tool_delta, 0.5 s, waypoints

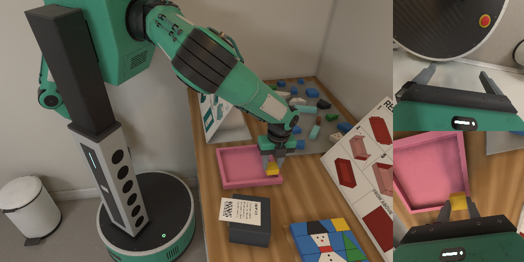R 226 669 617, -1 100 0, 100 1 9, 38. L -520 1126 1123, 0 100 -1, -99 0 -11, 110. Base. Camera 1593, -3 63 77, 100 5 0

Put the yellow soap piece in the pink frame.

R498502525499500500493 L500500500500500500500 B500500500
